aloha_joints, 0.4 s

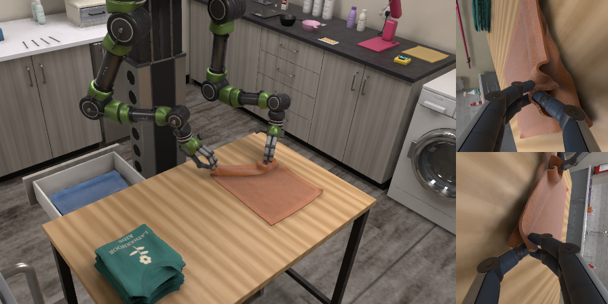R joints -33 -33 131 -1 -82 8, 355 -60 870, 74 37 -56, 52 22 83, 0, tips 0 -6 143, 12 3 146, -12 2 145. L joints 9 -13 118 14 -98 -62, 455 151 873, 47 -68 -57, -33 46 -82, 0, tips 0 7 146, 12 -4 147, -12 -5 147. Torso joints 637. Base. Camera 1386 -947 1851, -61 57 -56, 66 75 5
[0.165, -0.219, 2.056, 0.248, -1.713, -1.074, 0.00, 0.000, 0.007, 0.146, 0.012, -0.004, 0.147, -0.012, -0.005, 0.147, -0.577, -0.573, 2.283, -0.013, -1.428, 0.143, 0.00, 0.000, -0.006, 0.143, 0.012, 0.003, 0.146, -0.012, 0.002, 0.145, 0.637, 0.000, 0.000, 0.000]

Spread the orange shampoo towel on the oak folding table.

[0.246, -0.219, 2.102, 0.235, -1.826, -1.285, 0.00, 0.000, -0.015, 0.133, 0.012, 0.015, 0.137, -0.012, 0.014, 0.138, -0.591, -0.610, 2.317, -0.009, -1.423, 0.129, 0.00, 0.000, 0.021, 0.126, 0.012, -0.020, 0.132, -0.012, -0.018, 0.133, 0.637, 0.000, 0.000, 0.000]
